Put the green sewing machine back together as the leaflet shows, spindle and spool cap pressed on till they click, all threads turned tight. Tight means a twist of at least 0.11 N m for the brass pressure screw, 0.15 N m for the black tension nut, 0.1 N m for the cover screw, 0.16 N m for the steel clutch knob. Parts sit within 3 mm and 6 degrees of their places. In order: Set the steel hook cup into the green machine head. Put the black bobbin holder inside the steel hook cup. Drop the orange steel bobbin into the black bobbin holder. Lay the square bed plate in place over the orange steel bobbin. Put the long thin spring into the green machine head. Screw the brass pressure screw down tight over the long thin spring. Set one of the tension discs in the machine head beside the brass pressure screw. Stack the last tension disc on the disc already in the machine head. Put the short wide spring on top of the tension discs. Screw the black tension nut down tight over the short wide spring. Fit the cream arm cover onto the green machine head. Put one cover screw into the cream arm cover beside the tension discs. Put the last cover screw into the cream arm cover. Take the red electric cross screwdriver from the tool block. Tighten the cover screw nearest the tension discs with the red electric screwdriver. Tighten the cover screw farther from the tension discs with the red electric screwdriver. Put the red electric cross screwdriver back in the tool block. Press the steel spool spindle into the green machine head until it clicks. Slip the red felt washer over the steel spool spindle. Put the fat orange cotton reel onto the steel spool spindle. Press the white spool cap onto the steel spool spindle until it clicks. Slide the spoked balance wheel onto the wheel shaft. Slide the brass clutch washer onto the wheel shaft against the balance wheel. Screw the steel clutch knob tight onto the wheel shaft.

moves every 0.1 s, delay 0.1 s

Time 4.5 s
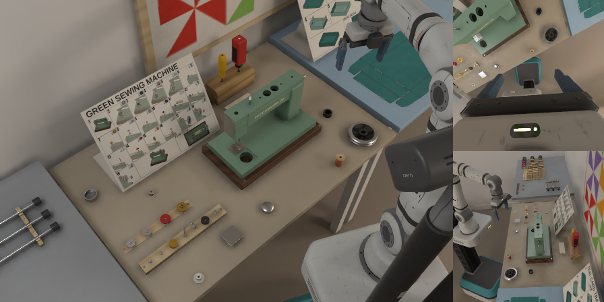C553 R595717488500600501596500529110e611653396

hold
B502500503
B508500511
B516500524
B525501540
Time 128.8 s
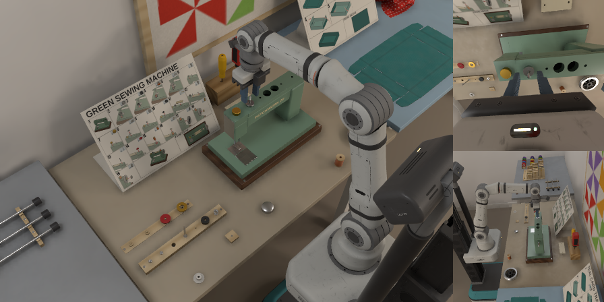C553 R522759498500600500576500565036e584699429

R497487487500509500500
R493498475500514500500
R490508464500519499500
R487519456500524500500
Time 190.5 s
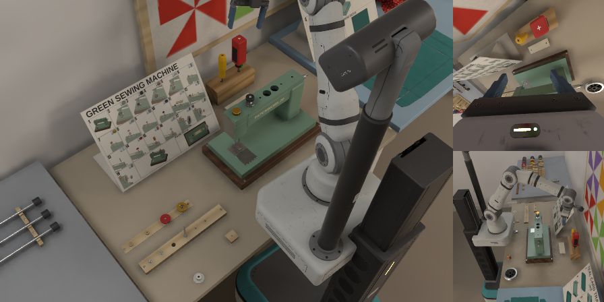C553 R520746562481596479589526538092e560662489

R511543524508449517500
R511546524509449519500
R511549524511449520500
R510554525512450520500
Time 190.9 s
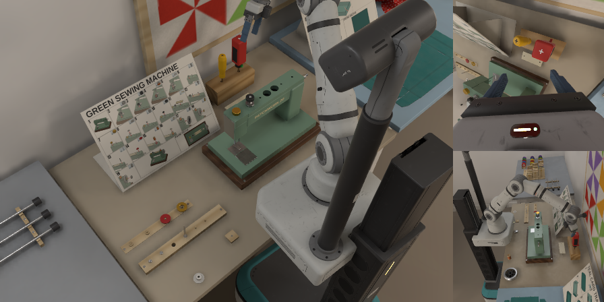C553 R524764572474593474533534588092e561673503

R508557524513451520500
R505560523513454520500
R501560521513458520500
R498552516511467516500
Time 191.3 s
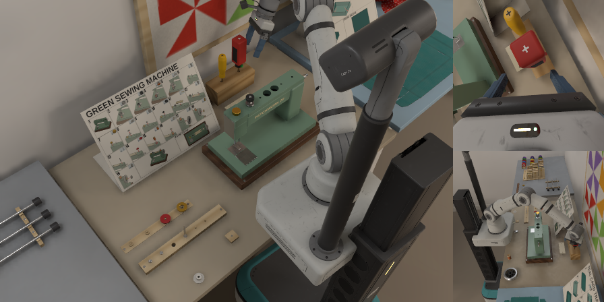C553 R527787582467590470463517591092e562689517

R495540510508477511500
R495524505506486507500
R497514503503492504500
R499506501
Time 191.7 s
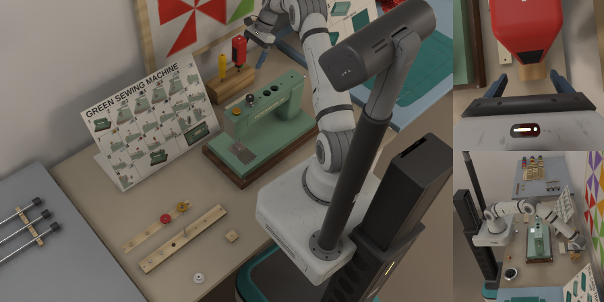C553 R525802586464588468435501576092e562704525

hold
hold
R500499500
hold
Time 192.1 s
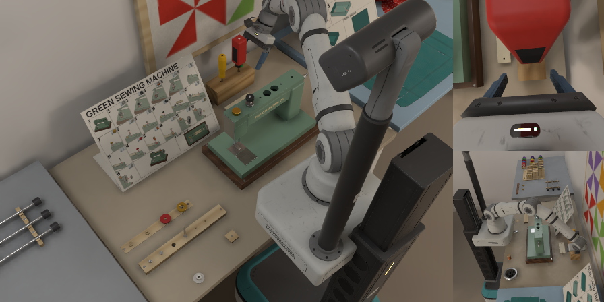C553 R525803586464588468434500575092e561705526

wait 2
R499506501
R497514503
R494523501
R492527499
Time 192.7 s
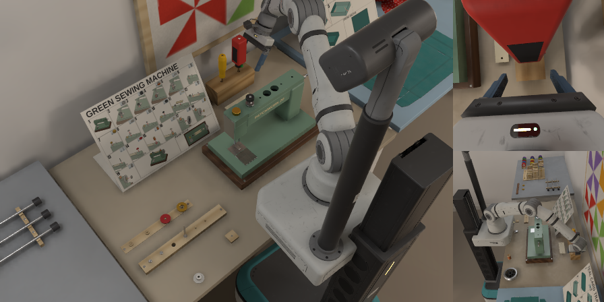C553 R524807587464588468434500575092e561708527

R493523497
R495514497
R498505498
R499501499
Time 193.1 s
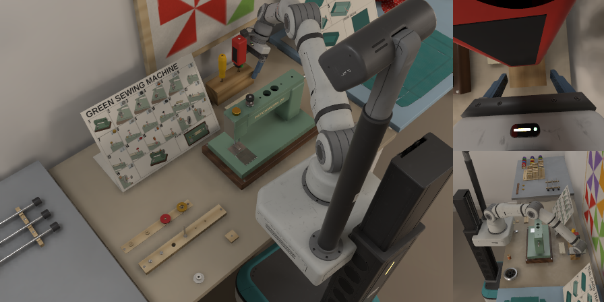C553 R522815586464588468434501575092e559713528

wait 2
R500500500501500500460
R501500500501500500460
R500499499500500500460
R500499499500500500460
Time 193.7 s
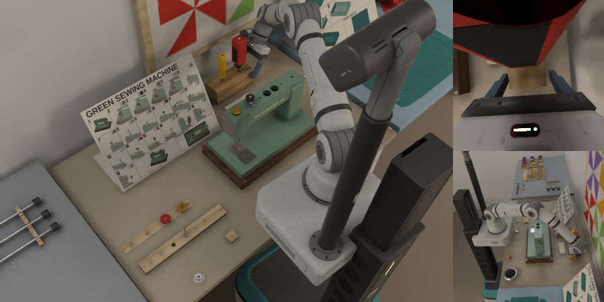C553 R522815586464588469434500575083e559713528

R500500500500500500460
R500500500500500500490
R500500500500500500490
R500500500500500500490
hold
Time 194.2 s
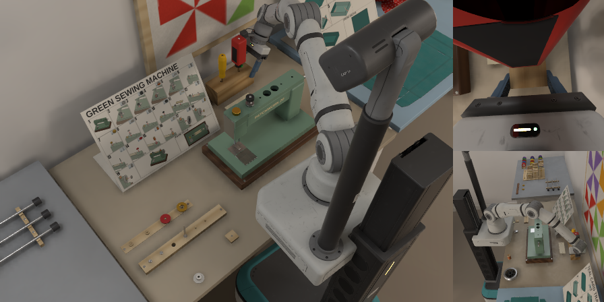C553 R522815586464588469434500575070e559713528

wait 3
R498500503
R495500506
R491500511
R488500513
R489500512
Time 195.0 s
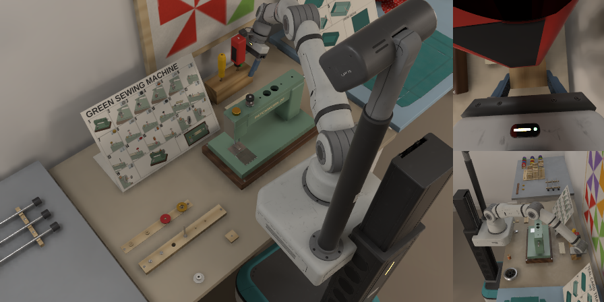C553 R520815588464588468434500575070e558715529

R492500509
hold
hold
hold
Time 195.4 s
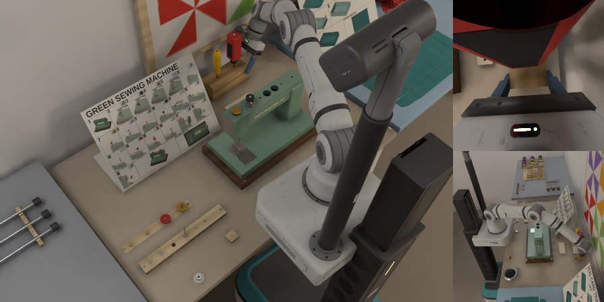C553 R517815591464588468434500575070e557720530

R499500501500501500518
hold
hold
hold
hold
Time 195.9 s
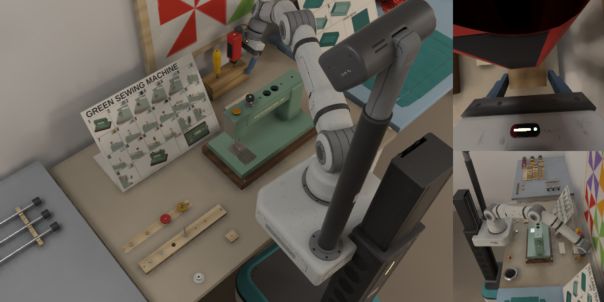C553 R517815592464588468434500575087e557720530

hold
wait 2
R505489504
R509478507
R512474508501500499500
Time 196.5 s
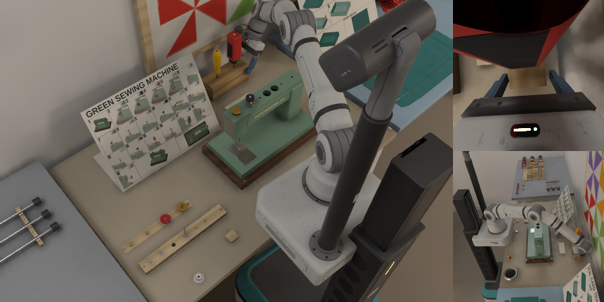C553 R517814592464588468434500576088e557720530

R512479503
R517483495501500498500
R524485485502500497500
R531489472503500496500
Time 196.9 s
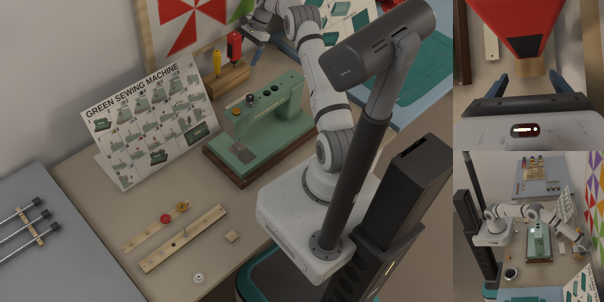C553 R523805593465589470434500576088e560714529

R532494461504500496500
R528501454504500495500
R521506451504500495500
R507511452504500494500
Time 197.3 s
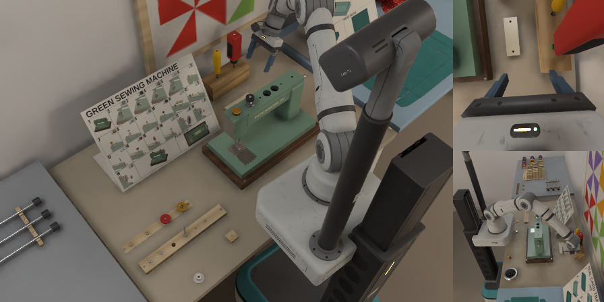C553 R535802579470592475435499576088e565694521

R494513455504499494500
R478514459505499493500
R466515462507500491500
R456514465509500489500
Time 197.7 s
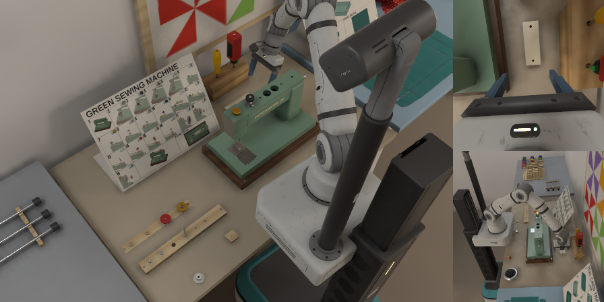C553 R533808561477595481435500576088e561683512

R453512468510500488500
R458509475510500489500
R467508482509500490500
R478505490506500493500
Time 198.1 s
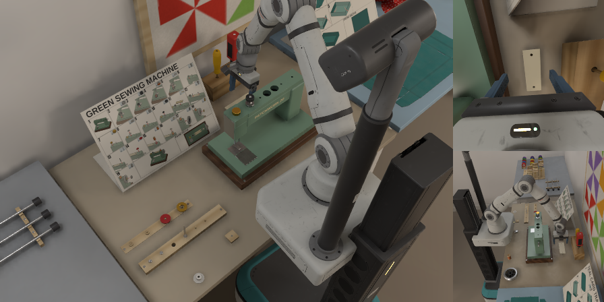C553 R516813548493600494435500576088e545680503

R487503494504500496500
R495501498502500498500
hold
hold
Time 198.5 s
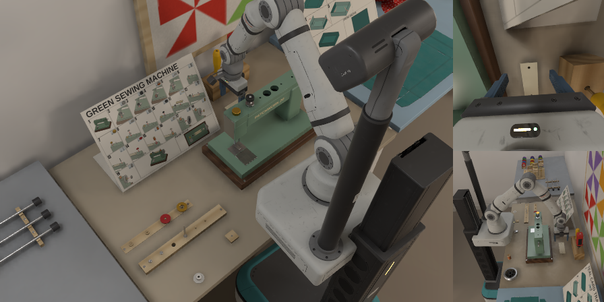C553 R509814545500600500435500576088e538680500

hold
hold
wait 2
R501501501500500500470
R502502502
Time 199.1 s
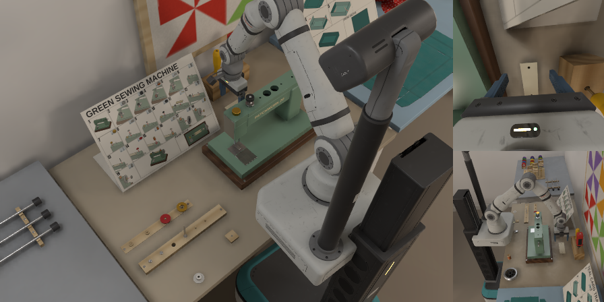C553 R509814545500600500435500576088e538680500

R505505504
R508507507
R513512512
R517516515
